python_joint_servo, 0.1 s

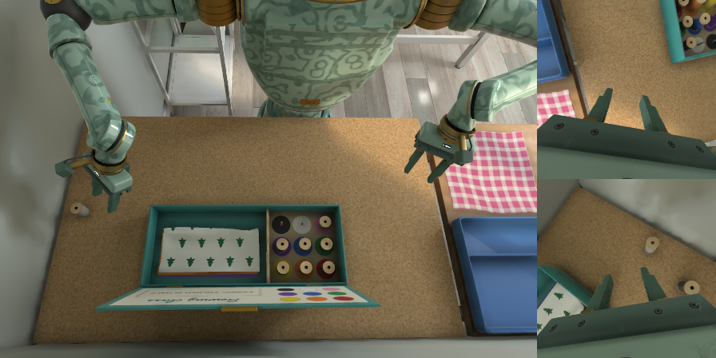R joints 93 87 -96 115 -153 84 57, 466 -520 102, 37 -37 -85, -70 -72 1, 49. L joints 102 73 -97 140 -132 83 21, 411 242 143, 34 -17 -93, -43 -90 1, 48. Torso joints 275. Base. Camera 706 -149 842, -37 3 -93, 1 100 3
right.servo_j([1.615, 1.516, -1.677, 2.004, -2.668, 1.474, 0.998])
right.gripper.move(0.049)
left.servo_j([1.785, 1.274, -1.684, 2.448, -2.308, 1.450, 0.369])
left.gripper.move(0.048)
torso.move(0.275)
base.move(0.000, 0.000, 0.000)

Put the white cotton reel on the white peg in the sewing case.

right.servo_j([1.586, 1.545, -1.669, 1.912, -2.643, 1.421, 1.018])
left.servo_j([1.786, 1.274, -1.684, 2.448, -2.309, 1.451, 0.370])
